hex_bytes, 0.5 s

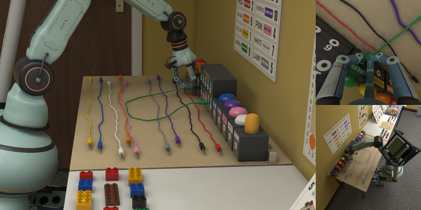R 130 511 1910, 28 96 2, -32 7 94, 7, tips 0 -14 146, 8 8 143, -3 8 142. Base. Camera 1292, 0 29 96, 100 -1 0

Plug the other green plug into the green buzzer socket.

82682B7F38217547EDDC38006158FA9BF931956654928954800800800
